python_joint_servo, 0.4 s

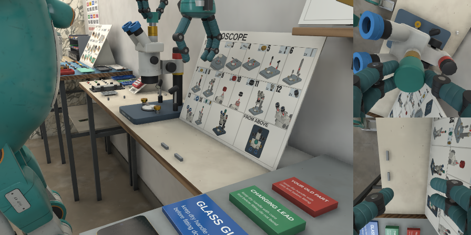R joints 83 81 -70 110 -82 86 -136, 423 -307 233, 0 0 -100, 100 6 0, 46, tips 0 -32 145, 12 31 146, -12 31 147. L joints 109 35 -73 81 -72 95 91, 447 -6 337, -5 -3 -100, 94 34 -6, 28, tips 0 22 144, 12 -24 146, -12 -24 146. Torso joints 486. Base. Camera 34 -898 305, 46 83 -31, 87 -49 0
right.servo_j([1.440, 1.406, -1.228, 1.912, -1.432, 1.507, -2.374])
right.gripper.move(0.046)
right.move_thumb(0.000, -0.032, 0.145)
right.move_index(0.012, 0.031, 0.146)
right.move_middle(-0.012, 0.031, 0.147)
left.servo_j([1.898, 0.605, -1.273, 1.412, -1.250, 1.664, 1.585])
left.gripper.move(0.028)
left.move_thumb(0.000, 0.022, 0.144)
left.move_index(0.012, -0.024, 0.146)
left.move_middle(-0.012, -0.024, 0.146)
torso.move(0.486)
base.move(0.000, 0.000, 0.000)

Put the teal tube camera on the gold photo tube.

right.move_middle(-0.012, 0.032, 0.146)
left.servo_j([1.888, 0.607, -1.277, 1.422, -1.257, 1.654, 1.587])
left.gripper.move(0.013)
left.move_thumb(0.000, -0.006, 0.132)
left.move_index(0.012, 0.000, 0.137)
left.move_middle(-0.012, 0.000, 0.138)
